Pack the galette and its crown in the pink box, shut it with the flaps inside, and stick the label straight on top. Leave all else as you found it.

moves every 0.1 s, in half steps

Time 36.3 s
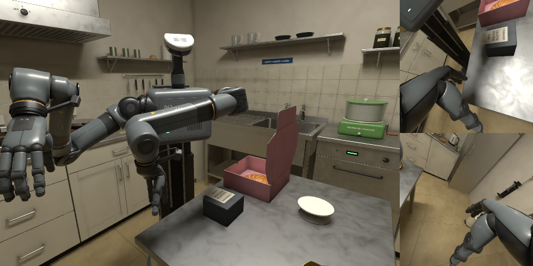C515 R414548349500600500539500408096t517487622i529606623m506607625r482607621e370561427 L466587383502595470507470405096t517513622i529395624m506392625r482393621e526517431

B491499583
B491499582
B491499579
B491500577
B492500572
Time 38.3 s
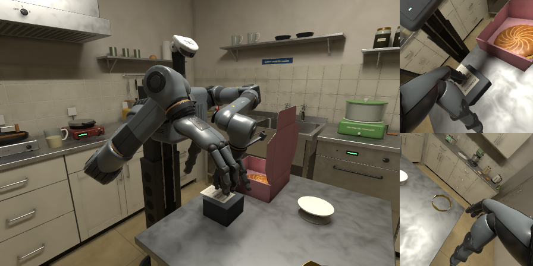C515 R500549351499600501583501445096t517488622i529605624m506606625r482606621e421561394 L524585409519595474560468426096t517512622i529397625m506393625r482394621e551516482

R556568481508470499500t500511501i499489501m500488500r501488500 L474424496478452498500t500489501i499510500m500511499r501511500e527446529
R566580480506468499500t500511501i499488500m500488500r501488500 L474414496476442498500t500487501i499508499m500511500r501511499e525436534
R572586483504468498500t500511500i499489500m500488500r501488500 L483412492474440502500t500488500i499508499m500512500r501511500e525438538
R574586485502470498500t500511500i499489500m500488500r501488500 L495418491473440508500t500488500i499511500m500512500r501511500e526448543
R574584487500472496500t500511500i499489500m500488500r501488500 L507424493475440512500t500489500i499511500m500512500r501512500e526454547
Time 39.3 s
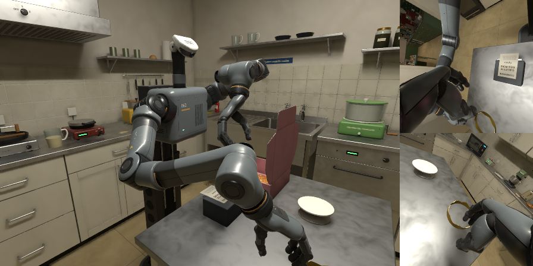C515 R540593343499600505600501495044t517516624i526576625m506576625r485576621e449566393 L527542404539586468589473536050t517486624i527420625m506419625r485421621e565489507

R565554494492480497500t500509498i500494499m500497499 L542454500480460520500t500500499i500501500m500501500
R547536494492486497500t500501500i500500499m500500499 L530468499485472513500t500496500i500503500m500502500
R524518496t500499500i500502500m500501500 L514482499491486505500t500502500i500499500
R508504499 L502492498498496502500
R500500500
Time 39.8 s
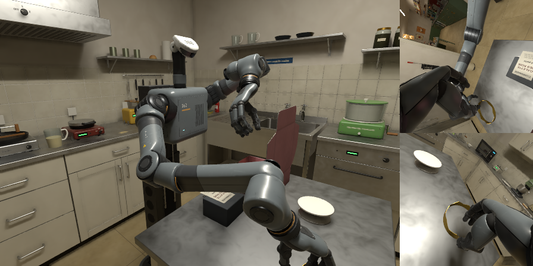C515 R551601341500600500600500506041t517518624i526576625m506576624r485576621e460564394 L534534404537587467581488558046t517484624i526422625m506421625r485421621e568486515

L500500500500500500500
hold
hold
hold
R500498500
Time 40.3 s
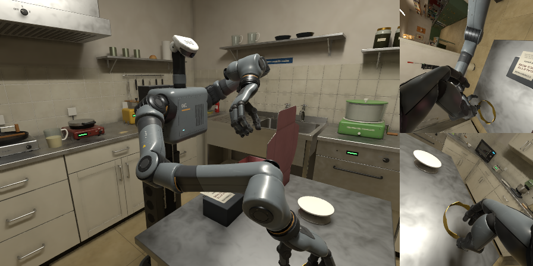C515 R550601341500600500600500506042t517518624i526576625m506576624r485576621e459564394 L534534404537587467581488558047t517485624i526422625m506421625r485421621e568486515

R502510500500498500500 L510492503496492504500
R502532500 L532476505487480513500
R504546502 L553460509480468522500
R504548502 L571450513473460528500e518494570
R504548502 L583446518469456533500e517496580
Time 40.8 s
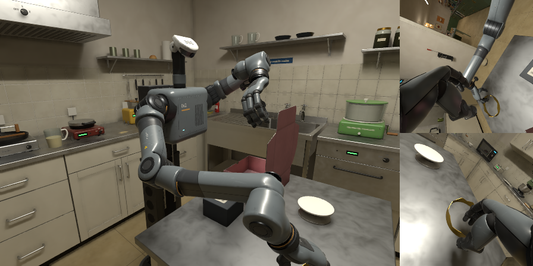C515 R551610341500600500600500507042t517518624i526576625m506576624r485576621e461566395 L545526405532587462566509575047t517485624i526422625m506421625r485421621e571485526

R502548500 L588444524466460537500e518508584
R500536498t500505500i500495500m500495500r500495500 L594446531466464539500
R498516500 L599448537464466541500
Rt500505500i500495500m500495500r500495500 L604450546462470543500
R500498500t500504500i500495500m500495500r500495500 L603454554462476543500
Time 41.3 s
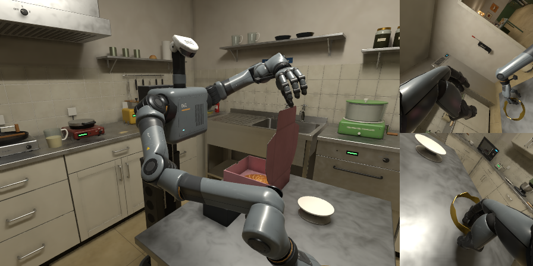C515 R551618341500600500600500507032t517522624i526571625m506571624r485571621e462567396 L571511414515580442526554580047t517485624i526422625m506421625r485421621e576492550

Rt500504500i500495500m500495500r500495500 L603458562460482542500
Rt500504500i500495500m500495500r500494500 L602466568460488544500
Rt500504500i500495500m500495500r500495500 L592474567466492541500
Rt500504500i500495500m500495500r500494500 L573482561473498536500
R498500500t500504500i500495500m500495500r500494500 L557490556477502530500
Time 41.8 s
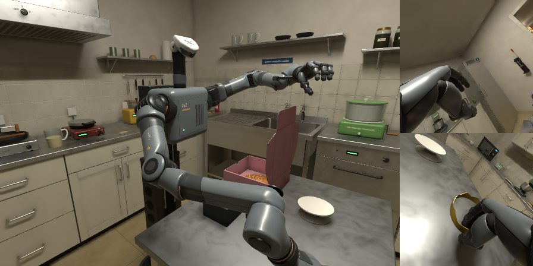C515 R552617341500600500600500507019t517528624i525563625m506563624r486563621e463567396 L596501431495558419491581559047t517485624i526422625m506421625r485421621e573499569

Rt500504500i500495500m500495500r501494500 L557498560477506530500
Rt500505500i500495500m500495500r501494500 L566508572477512536500
Rt500505500i499495500m500495500r501494500 L566524587480520542500
Rt500505500i499494500m500495500r500494500 L563546594486528547500
Rt500505500i499494500m500495500 L552564589493534550500
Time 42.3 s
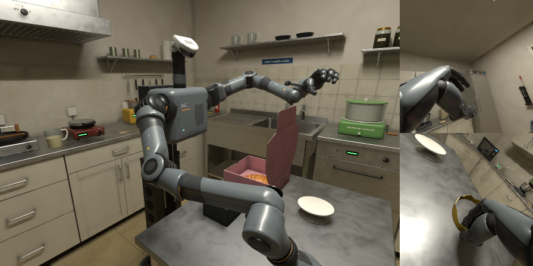C515 R551618341500600500600500507004t517535624i524555625m506555625r487553622e462567396 L612505453465535413469583546047t517485624i526422625m506421625r485421621e572502575

Rt500501500i500498500m500499500r500497499 L543584580505536551500
Rt500505498i500497498m500500499r500497499 L534598569518536548500
Rt501510497i500496498m500500499r500498499 L527606559526532547500e523526466
Rt501512496i500494497m500499499 L524610548534528547500e524526460
L520608540538522548500e524528458
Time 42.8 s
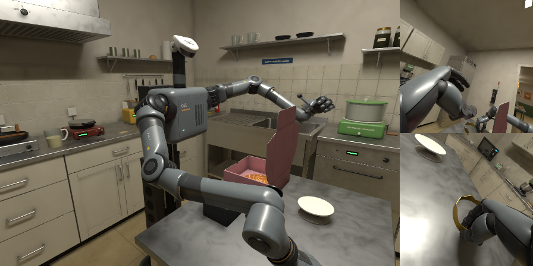C515 R551618341500600500600500507001t517536624i524554625m506553624r487551621e462567396 L620531472427523435454554571047t517485624i526422625m506421625r485421621e577509568

R500486500i499492497m500498499 L517606532540516548500
R500456500r500498499 L514604525542514548500
R500432500m500499500 L510588519538510542500
R500428500 L509564513529506529500e508534481
R500442500 L505540509518502518500
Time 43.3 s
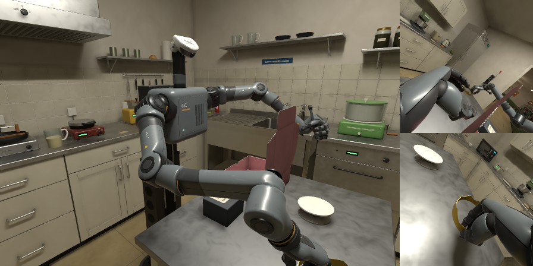C515 R551605341500600500600500507000t517537623i524554625m506552623r487552621e461565394 L623556479413511451451506587047t517485624i526422625m506421625r485421621e581519560

R500468500 L502518504507500509500
L500506500502500502500
R498498498
hold
hold
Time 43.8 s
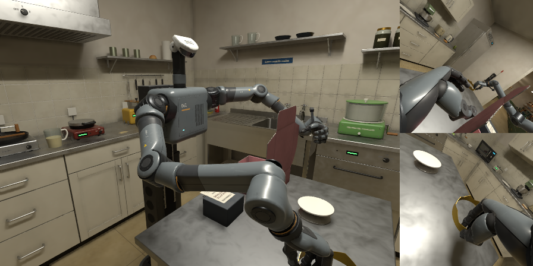C515 R551601341500600500600500507000t517536623i524554625m506552624r487552621e461564393 L623559480413509452451500587047t517485624i526422625m506421625r485421621e581521559

R500500502
R489494511500496500500
R461484527500488500500
R434474544500480498500
R414466560500474498500
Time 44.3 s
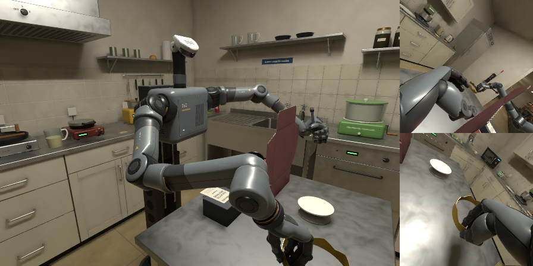C515 R541597348501600500598499518000t517537623i524554625m506552624r487552621e451567394 L624559480413509451451501587047t517485624i526422625m506421625r485421621e581521559

R407460572500468500500
R408460580502462502500
R416464587502458502500
R427466596502454500500 L502500502
R440468607502448500500
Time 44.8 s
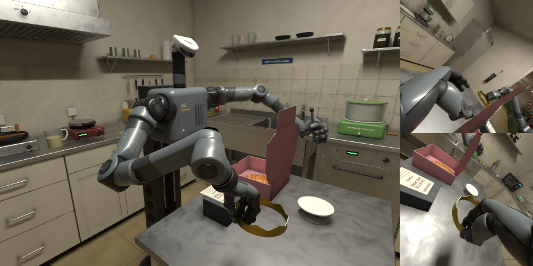C515 R519587372501600499584500554000t517536623i524554625m506552624r487552621e429570397 L623559480413509452451501587047t517485624i526422625m506421625r485421621e581521559

R453474614502444502500
R471482620504444502500
R493486622504446502500e504500498
R512492626502448502500e516486483
R528500625502452500500e536490483 L500500498
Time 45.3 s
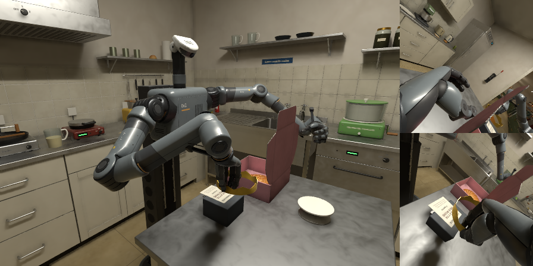C515 R515583406500600499547501588000t517536623i524554625m506552624r487552621e425569398 L623559480413509451451501587047t517485624i526422625m506421625r485421621e581521559

R541506622502458500500e559506491
R551508617502466500500i499493498m500498499e577516497
R560512614502474500500
R566516611502484498500
R570518609502498498500 L500500500
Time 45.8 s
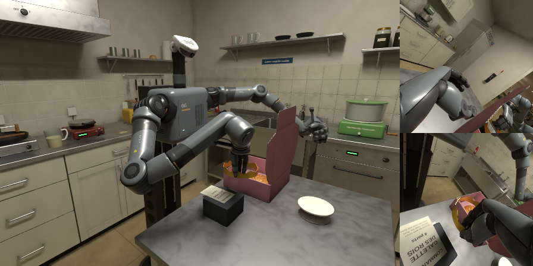C515 R531587437500600500525500597000t517536623i524554625m506552623r487552621e446572397 L623559480413509451451501587047t517485624i526422625m506421625r485421621e581521559

R570518607500514498500
R565514599500532498500
R550510585500550498500e533532537
R533506571500560498500e514544547
R521500558500564496500e500540544
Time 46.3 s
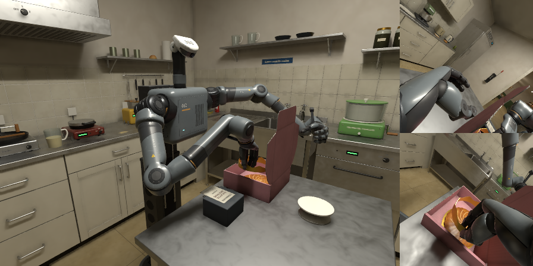C515 R544590460499600499561501579000t517536623i524554625m506552623r487552621e459580406 L623559480413509451451501587047t517485624i526422625m506421625r485421621e581521559

R511496549500566496500e496532538
R506494541502564498500
R505492537500564498500
R503492536500564500500
R501490532500558498500
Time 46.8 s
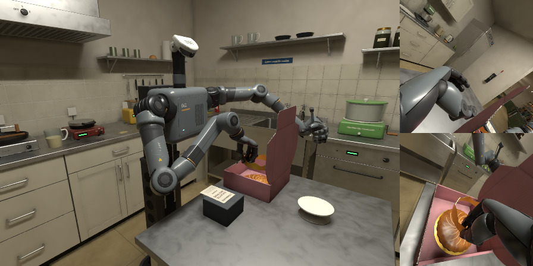C515 R546588470500600500595500530000t517536623i524554625m506552623r487552621e461587416 L623559480413509451451501587047t517485624i526422625m506421625r485421621e581521559

R500492522500542498500
R501494514500526500500
R499498506498512500500
hold
R500500500500500500500
hold
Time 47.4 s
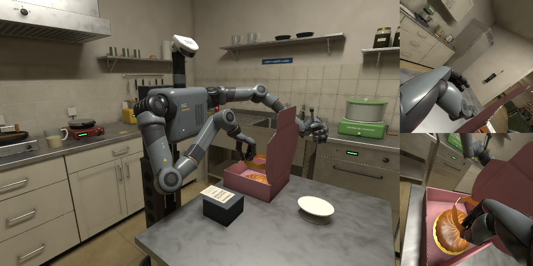C515 R546587473500600500599500513000t517536623i524554625m506552623r487552621e464588421 L623559480413509451451501587047t517485624i526422625m506421625r485421621e581521559

hold
R500524502
R500550502
R498558500
R496556500
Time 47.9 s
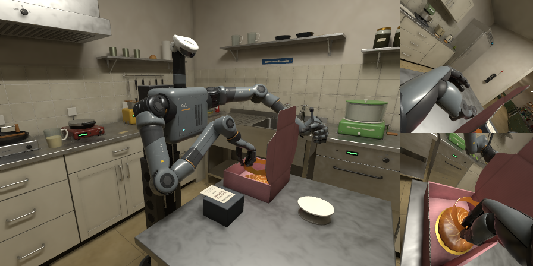C515 R546596473500600500599500513000t517536623i524554625m506552623r487552621e460590420 L623559480413509451451501587047t517485624i526422625m506421625r485421621e581521559

R498556500500500500500
R498556502
R500542500
R500532500
R500524500
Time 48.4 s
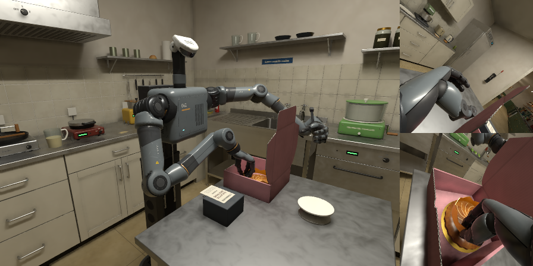C515 R546609473500600500599500513000t517536623i524554625m506552623r487552621e453591421 L623559480413509451451501587047t517485624i526422625m506421625r485421621e581521559

R498522500t500507498i500494498r500499499
R498514500t500502500i500498500m500499500r500499500
Rt500499500i500501500m500501500r500501500
Ri500502500m500502500r500502500
Rt500499500m500502500
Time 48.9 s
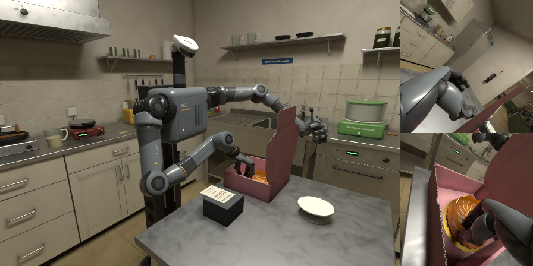C515 R546612473500600500599500513003t517535624i524555625m506552623r487553621e452591421 L623559480413509451451501587047t517485624i526422625m506421625r485421621e581521559

hold
Rt500498500i500502500m500502500r500502500
Rt500498500i500503500m500503500r500503500
Ri500504499m500504500r500504500
Rt500501500m500504501r500505500
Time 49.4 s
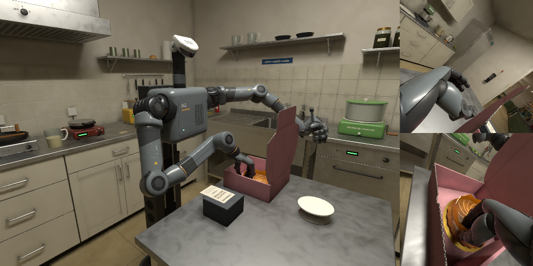C515 R546612473500600500599500513009t517532624i525559625m506557623r486557621e452591421 L623559480413509451451501587047t517485624i526422625m506421625r485421621e581521559

Rt500500499i500503500m500504501r500505500
Rt500499500i500503500m500505501r500504500
hold
hold
R500498500
R500484500
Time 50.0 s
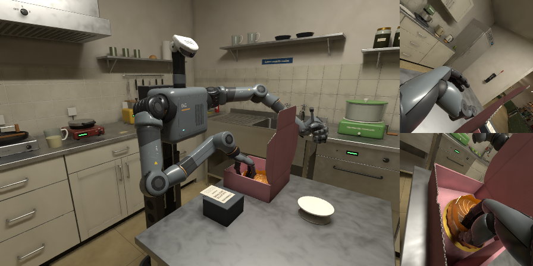C515 R546612473500600500599500513014t517532624i525562625m506562625r486562621e452591421 L623559480413509451451501587047t517485624i526422625m506421625r485421621e581521559

R500470500
R500464500
R500458500
R500434500
R500416500
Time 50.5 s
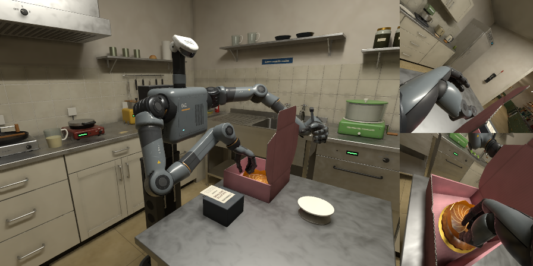C515 R546600473500600500599500513014t517532624i525562625m506562625r486562621e457590421 L623559480413509451451501587047t517485624i526422625m506421625r485421621e581521559

R500440500
R500474500
R500492500
hold
hold
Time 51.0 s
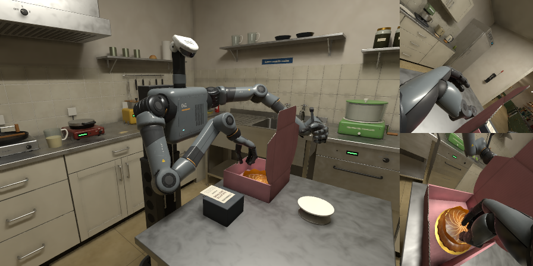C515 R546591473500600500599500513014t517532624i525562625m506562625r486562621e462589421 L623559480413509451451501587047t517485624i526422625m506421625r485421621e581521559

hold
R500496500 L500496500
R500484500e500482498 L500482500e500482500
R500466500e500464498 L500464500e500466500
R498456500e502456498 L498454500e500456502
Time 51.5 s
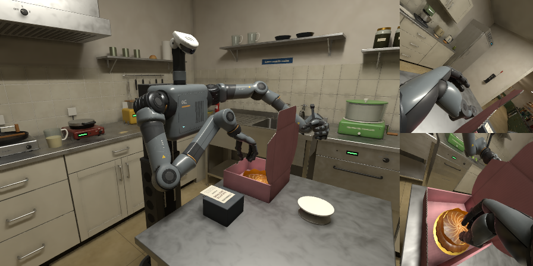C515 R546586473500600500599500513014t517532624i525562625m506562625r486562621e462586421 L624553480413509451451501587047t517485624i526422625m506421625r485421621e581517559

R498456500e502460500 L498456502e500458502
R498460500e500460500 L500460500e500460500
R500474500e496468500 L500474500e500472498
Re496484500 L500492500
hold
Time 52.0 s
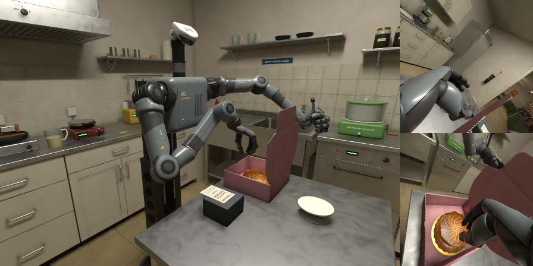C515 R546579473500600500599500513014t517532624i525562625m506562625r486562621e462577421 L623546480413509451451501587047t517485624i526422625m506421625r485421621e581508559

hold
hold
hold
R518480520503496490500t500496500i500504500m500504500r500504500 L502496498
R538460542508492479500t500490500i501509500m500509500r499510500 L504492496502500498500
R553442555511488469500t500488500i501512500m500511500r499510500 L509490495502502496500
